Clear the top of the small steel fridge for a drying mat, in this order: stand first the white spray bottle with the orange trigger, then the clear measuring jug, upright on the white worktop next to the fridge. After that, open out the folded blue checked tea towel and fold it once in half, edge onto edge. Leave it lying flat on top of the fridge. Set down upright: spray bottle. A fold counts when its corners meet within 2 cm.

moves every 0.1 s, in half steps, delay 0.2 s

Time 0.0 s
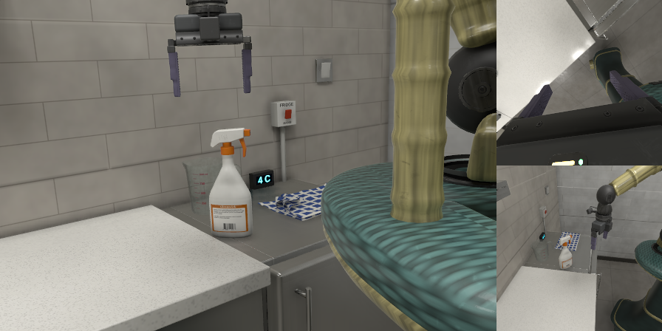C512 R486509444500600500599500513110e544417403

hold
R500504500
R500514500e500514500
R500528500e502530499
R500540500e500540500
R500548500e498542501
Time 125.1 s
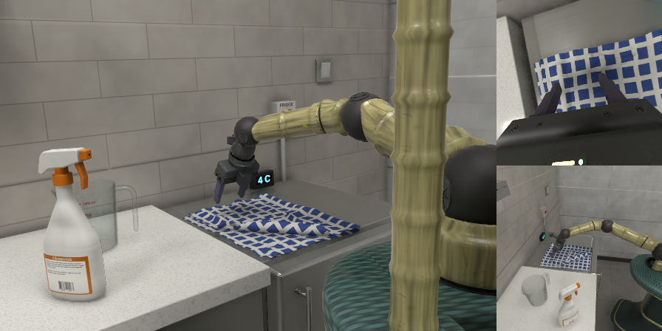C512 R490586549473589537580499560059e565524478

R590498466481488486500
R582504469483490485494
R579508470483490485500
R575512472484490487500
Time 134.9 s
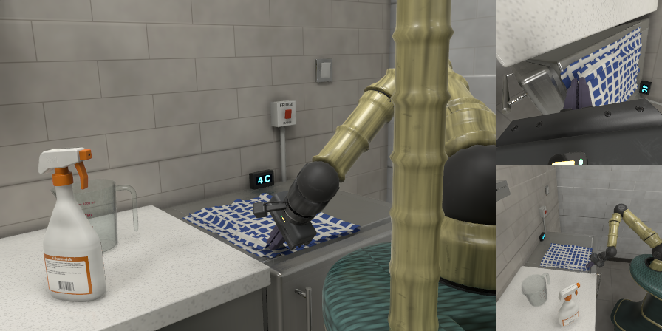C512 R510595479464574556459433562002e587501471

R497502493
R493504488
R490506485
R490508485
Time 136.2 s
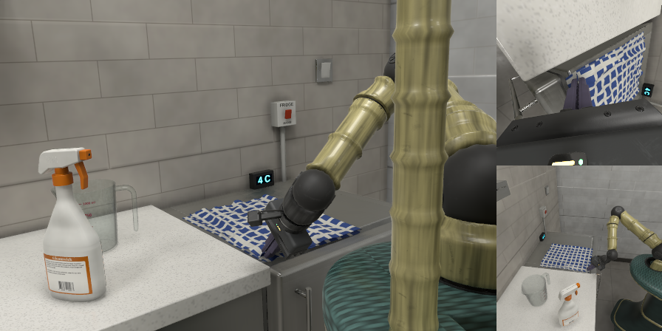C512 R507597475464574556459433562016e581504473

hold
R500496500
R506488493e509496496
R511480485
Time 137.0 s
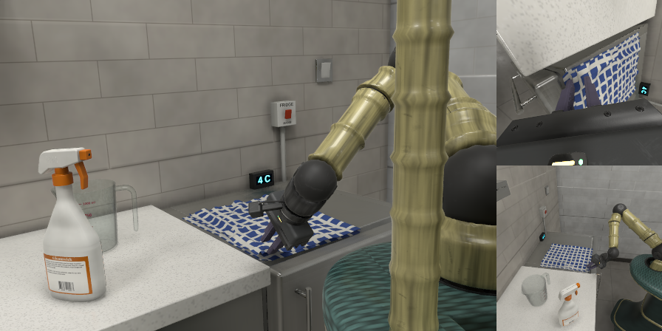C512 R509591473464574556459433562020e583497470

R515454526486524508500e532452468
R513454542484528509507e533454465
R505464556483530511500e531470475
R502476568484530515508e527490487
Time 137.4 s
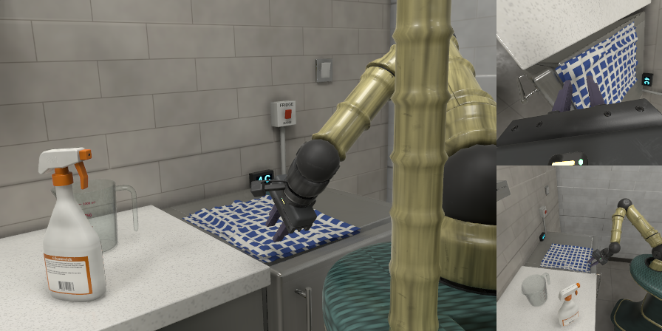C512 R512582476468578555472437573035e589487463

R499488578485528517500e524510501
R498496585486528519507e520524511
R495502588489528520500e516532517
R495502588489530520507e509534518
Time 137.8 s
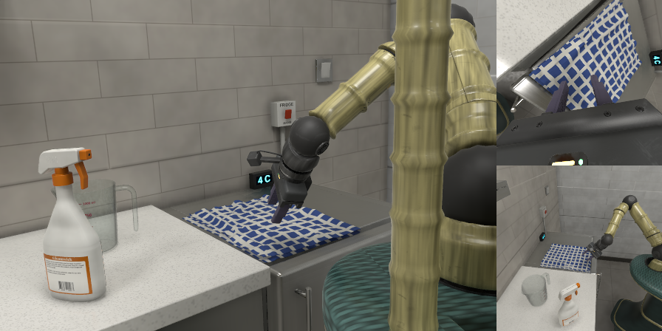C512 R512578491471581551496445584050e595488462

R495502584489530520500e505534517
R493500585489528520508e501536519
R494500587489528520500e499538520
R495500588489528520507e495538519
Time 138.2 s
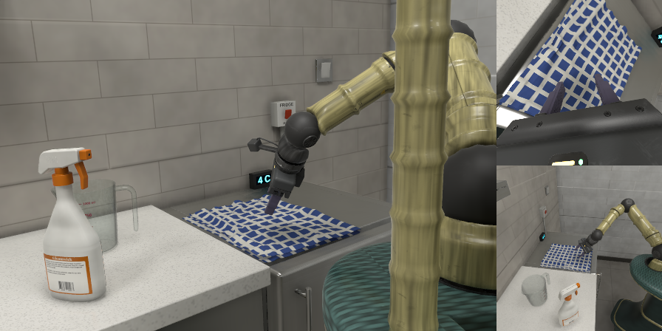C512 R511579511471581550522455586065e596496466

R494502587489528520500e489540522
R493504589490530519508e483542522
R495508593492530518500e477550524
R494512597493530520504
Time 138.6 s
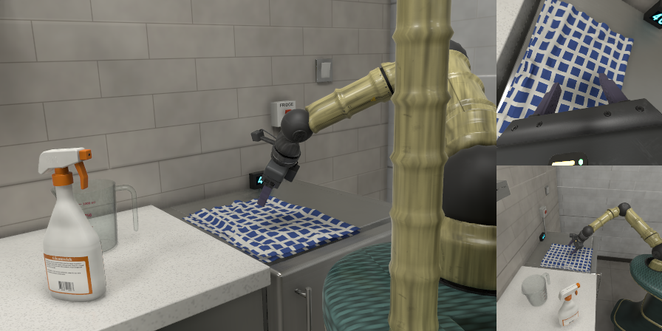C512 R510579530469581549547468582080e593505471

R495516595496530517500
R495518588499526513504
R494522587501526513500
R496526586503526512503
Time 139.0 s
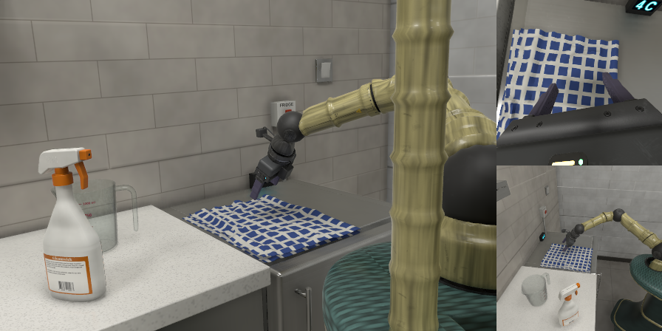C512 R509582551470580552568479571088e585516476

R496528586504524509500
R494526582504522509500
R496520564505518507500
R497514545504514505500
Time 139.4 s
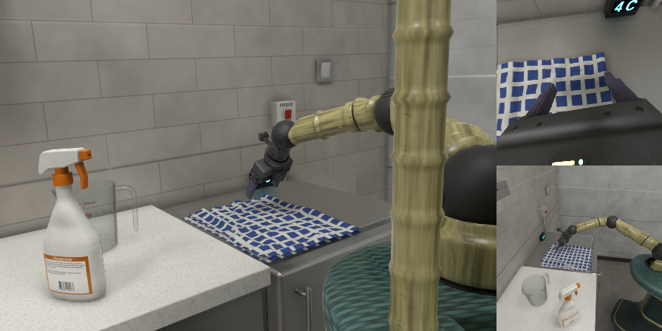C512 R508588570473577558581485557091e572529479

R498506522
R499502507502502499503
hold
R499496498500500500500
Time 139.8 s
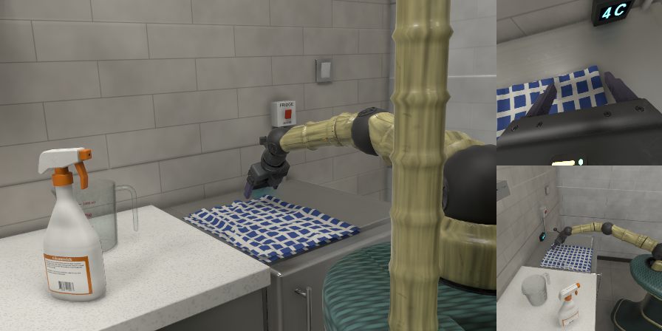C512 R507591578476575561586487550093e566534479

R499498498
hold
hold
R500506500
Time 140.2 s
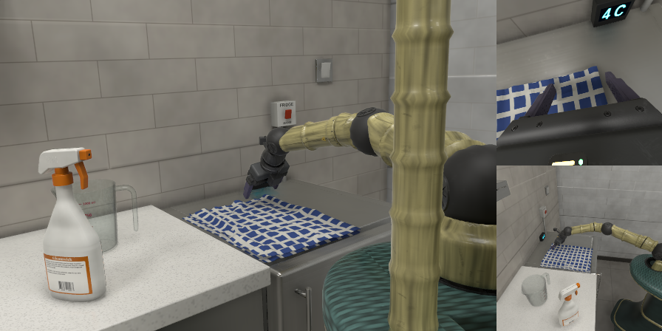C512 R507591578476575561586487550094e566534479

R502512499
R500518500
R500520500
R500518500
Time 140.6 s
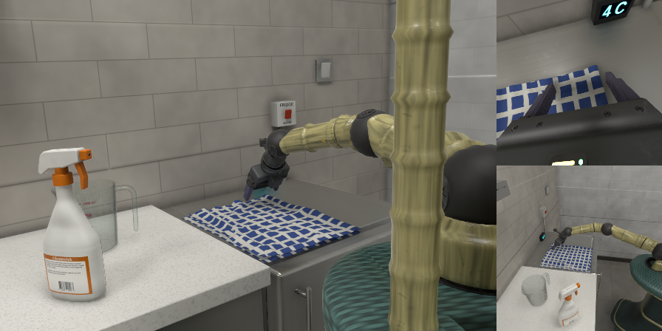C512 R507593578476575561586487549094e565535479

R500516500500500500497
R499510498499500503500
R497506499498500505494
R497504499497500508500
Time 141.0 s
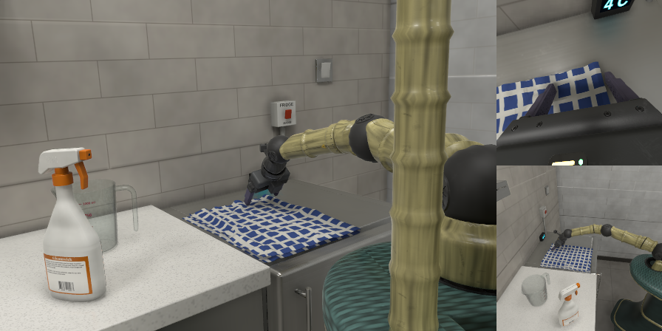C512 R507597578475575561586488549091e565537479

R497506497495500509496
R497506497495500509500
R497504497496500506494
R497504499497500503500
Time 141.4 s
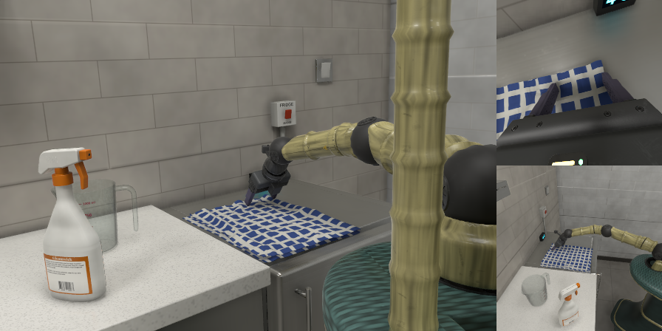C512 R506598578471576558587495550083e566539479

R497502497498500501494
R494502496
R494502496500500500496
R492502497
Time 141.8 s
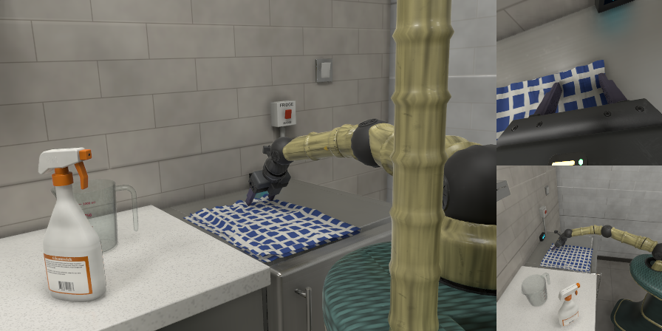C512 R505598577469576557587497550071e566540479

R495502498500500500497
hold
hold
hold
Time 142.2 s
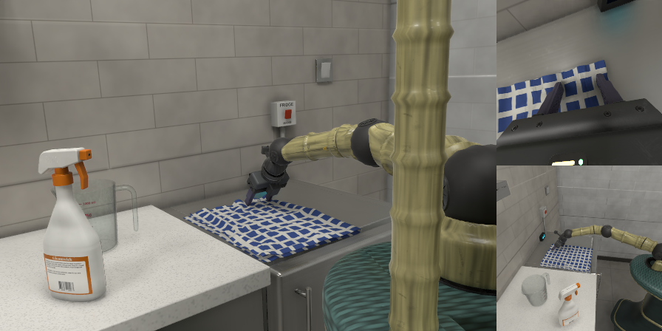C512 R504598577469576557587498550064e566540479

R500502500498500501500
hold
R500502500499500503503
R499502498497500503508
R497502497
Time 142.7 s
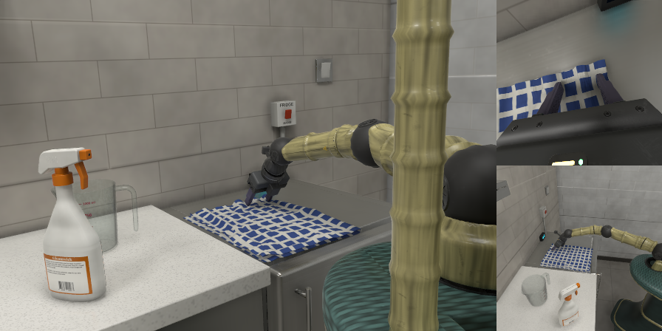C512 R504598576468576557587500550067e566540479

R495502498500500500508
R491502495
R491502495500500500508
R491502495
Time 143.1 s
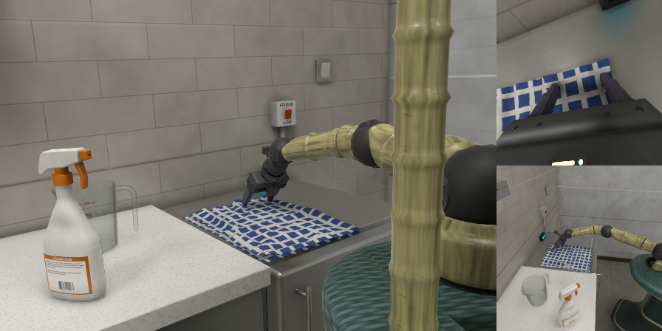C512 R503598576467576556587500550080e566540479

R491502495498500501508
R491502495
R491502495498500501507
R489502494
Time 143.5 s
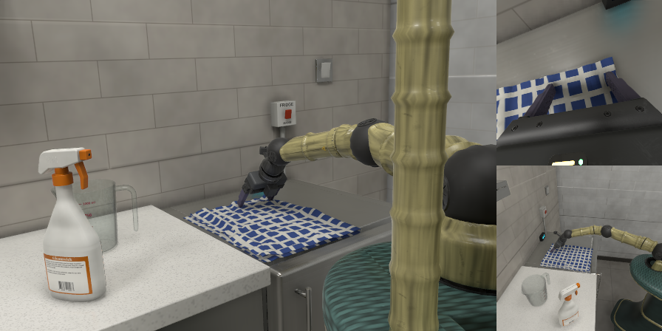C512 R502598575467576556587500550096e565540479

R489502494501500502507
R491502493
R494502496498500501500
R495502498
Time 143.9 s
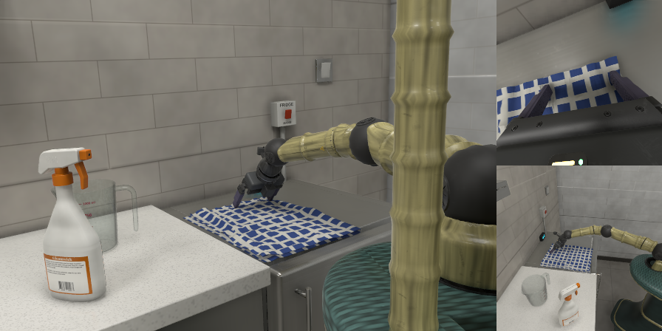C512 R500598574467575557587500550110e565539479

hold
hold
hold
R494492496500500500497
R489480494500498500490
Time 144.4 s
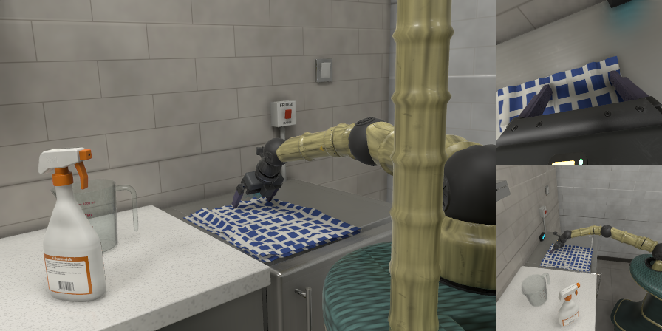C512 R500598574467576556587500550110e565539479

R480472487
R468474479498498501485
R452476472
R441482466500498500494
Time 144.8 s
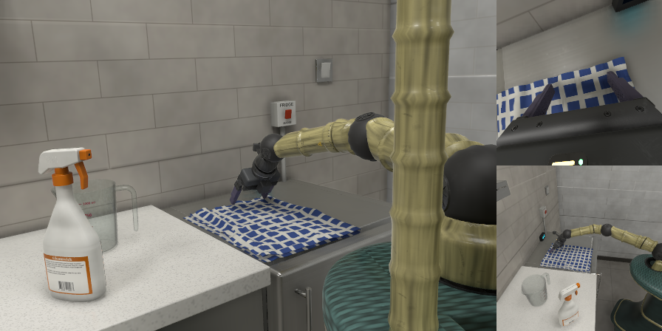C512 R495594571467576556586501551085e564535479

R437490463503496501500
R435496462501496502495
R435500462500496500500
R436504464500496500497
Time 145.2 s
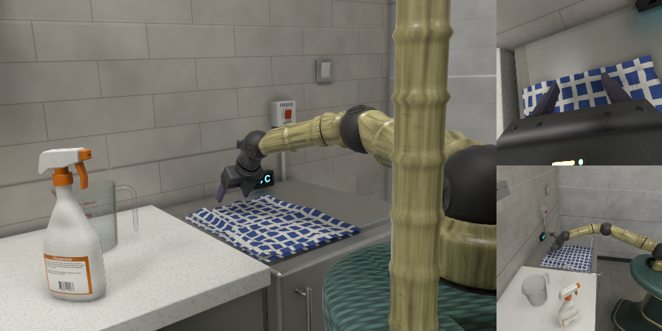C512 R482591563465576555585501552074e558532478

R449510471
R468516480500498500500
R483520490
R494522496
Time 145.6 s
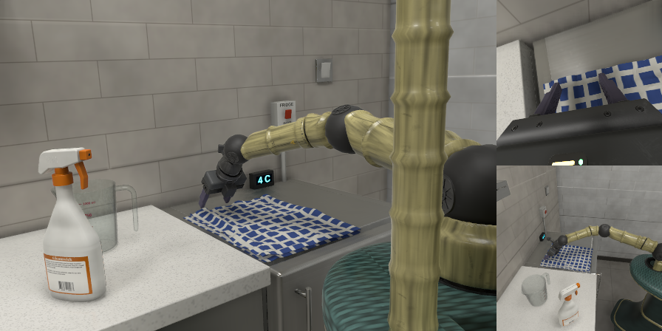C512 R471593557464576555584501554071e551532477

R499522498
R500520500501500502506
R497510499
R497502497500500500513
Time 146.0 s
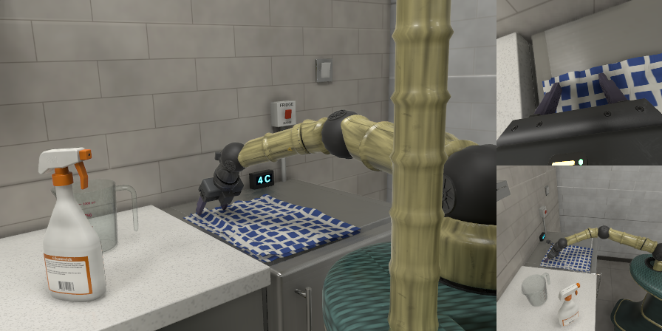C512 R470598556464575555584501554071e550535477

R494502496e497506499
R493502494500500500506e500506500
R493502494
R494502496498500501506
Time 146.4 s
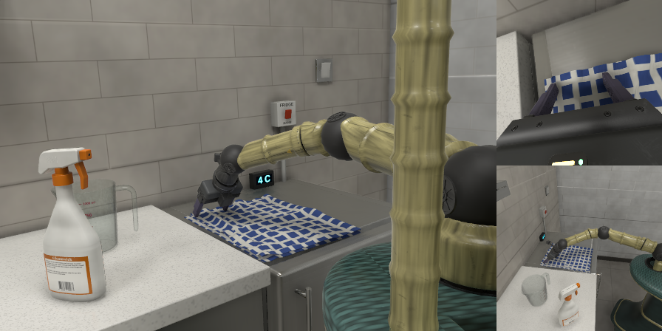C512 R469598556464575555584501554090e550535477

R493502494
R493502494
hold
hold
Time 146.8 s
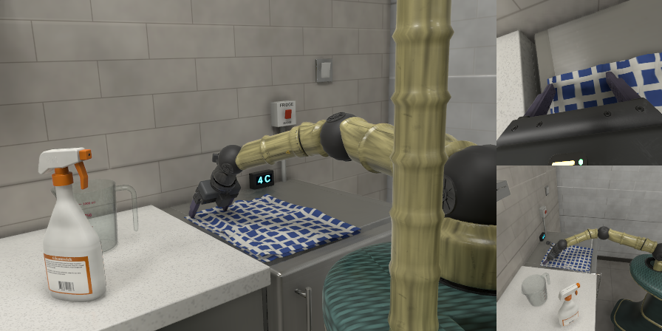C512 R468598555464575555584501554096e549535477

hold
R500492500
R503480501500500500490
R510470509
R517468515500502500485
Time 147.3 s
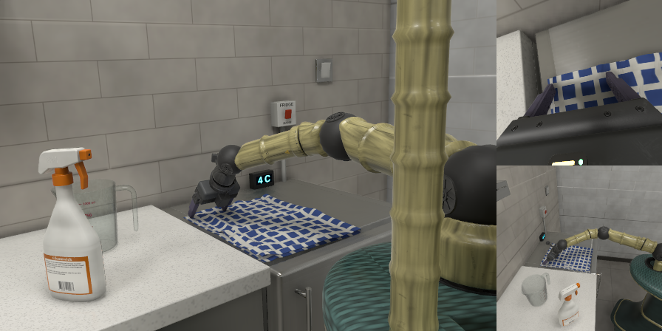C512 R467597555464575555584501554096e549534477

R520474518
R519480514500502500500
R513488510
hold
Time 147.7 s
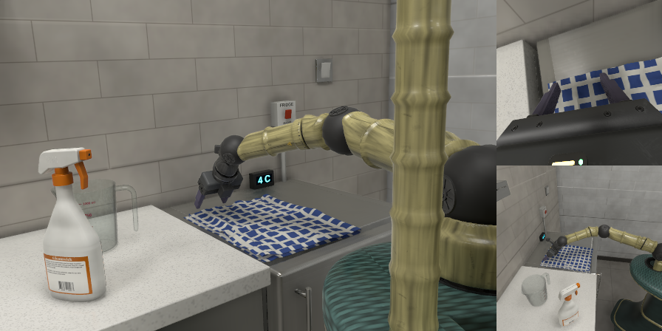C512 R471591558464575555584501554075e551532477

hold
hold
R493504503500502500500
R484510509500504500497
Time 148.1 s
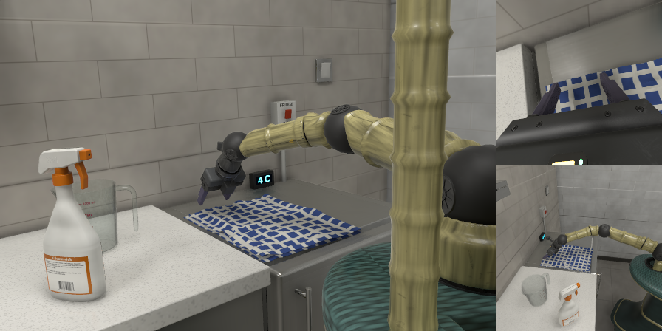C512 R472590559465575555585501553075e551531477

R479516511503504501500
R477518512503504501500
R482520509
R489522505
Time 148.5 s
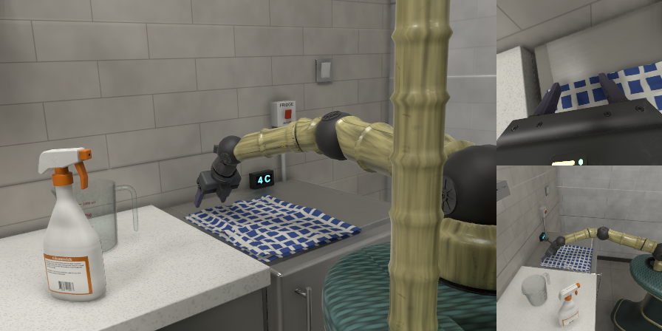C512 R468594561466575557586501551072e544536475

R497520503
R501516502501502502505
R497510499
R494504496502500499506
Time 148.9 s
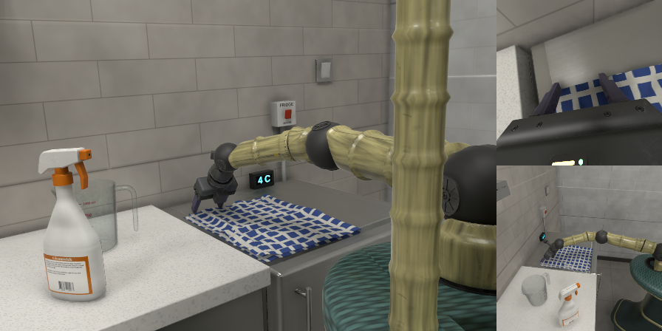C512 R466598562466574557587501550077e541540474

R492504497
R491502495498500501507
R491502495498500501500
R494502496
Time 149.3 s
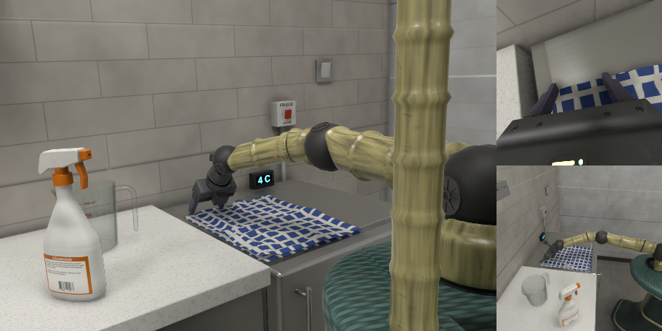C512 R465598561466574558587500550090e541540474

R496504495
R496504495499500498503
R497504497
hold
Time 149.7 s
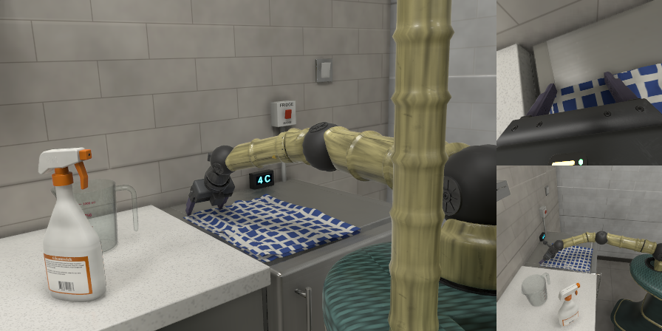C512 R464598561467574558587499550093e539540474

R499504498500500500500
hold
hold
hold
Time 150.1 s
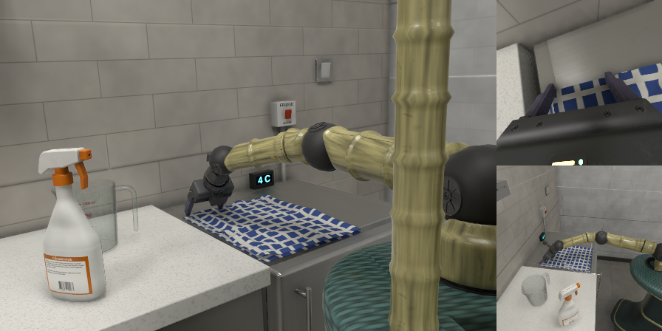C512 R464598560467574559587499550093e539540474

R500494500
R502486499
R511476500499500498500
R523472499497502499500
R541472501495504498500
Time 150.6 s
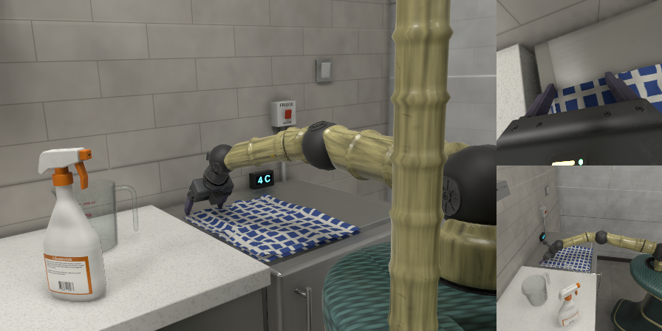C512 R464596560467574558587499550093e540537474

R554476500493504499500
R565480500493504499500
R570486497495504498500
R573494494495504498500
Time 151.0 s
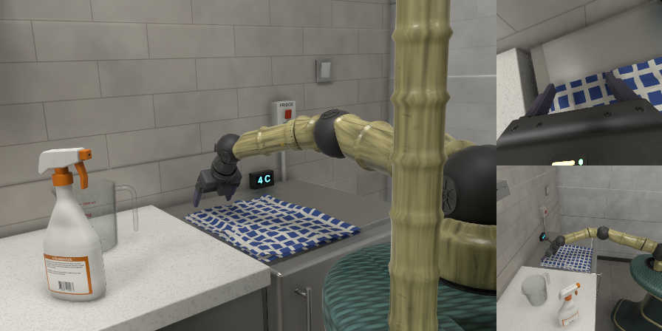C512 R474591561470577556588500547093e551531477

R576502491495502498500
R581506491495502498500
R582508490495504498500
R581508491495504498500e571490499
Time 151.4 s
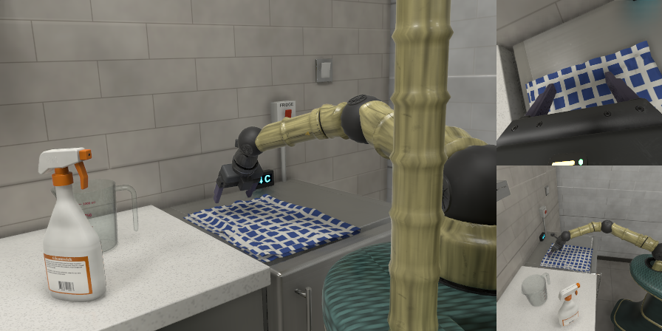C512 R490590559472579554589500545093e567525478

R574506491495504498500
R558506494
R539504495
R518502497
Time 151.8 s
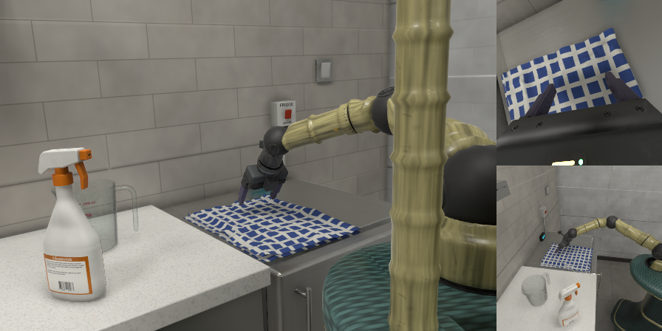C512 R507592557475581553590500543093e580523478

hold
hold
hold
hold
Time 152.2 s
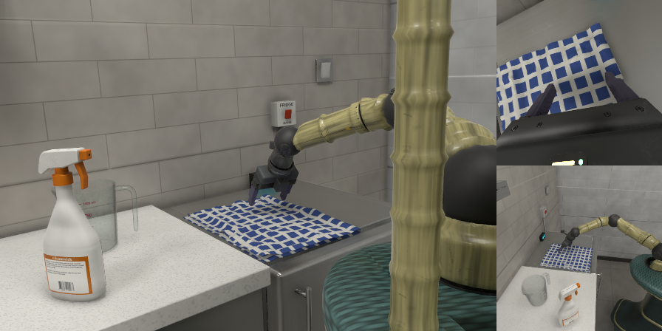C512 R511592557475582552590500543093e582522478

R501498513499500498503
R500498526501498497507
R499500539506496498500
R499498550507494497505
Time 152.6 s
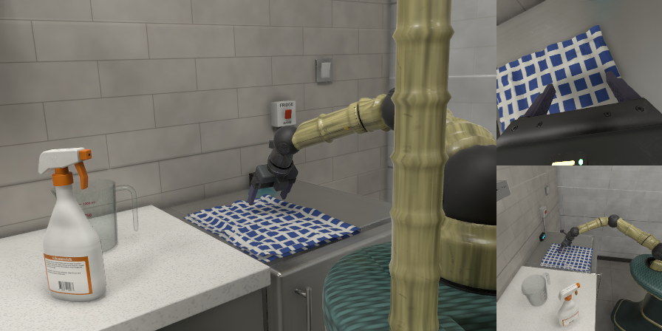C512 R511592560476582552590499543100e581524478

R498498553506494498500
R500498552506494498503
R500504543506496500500
R500510532506498500500
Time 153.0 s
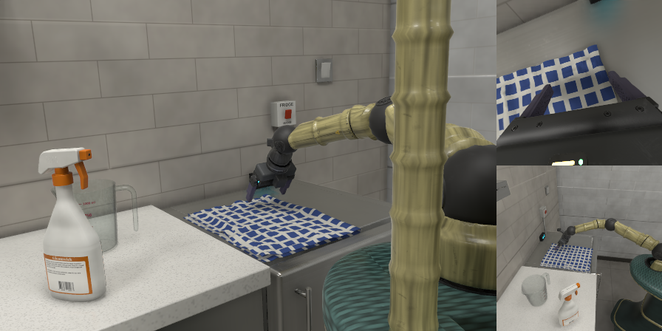C512 R510592571475580555588496547108e574530479

R499516518504498498500
R499520507
R501518502
R502516499500500500494
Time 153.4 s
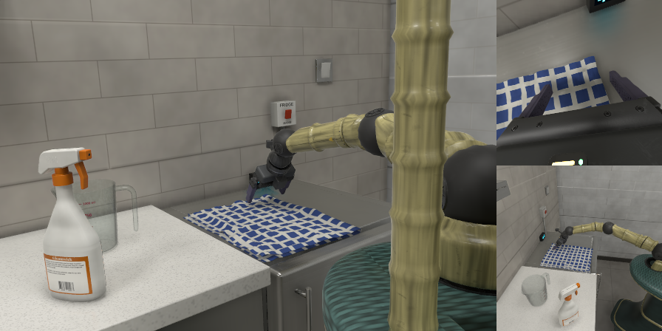C512 R510595575474579556587494549108e569535480

R499510498
R495502498502500499493
R494500496
R494500496499500498493
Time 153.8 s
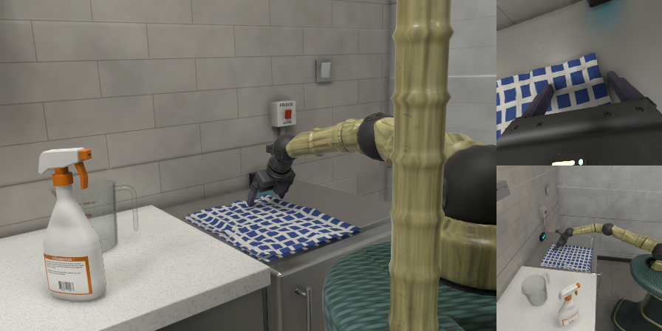C512 R510598575474579556587494549096e569536480

R494500496
R492500497500500500494
R494500496
R494500496500500500494
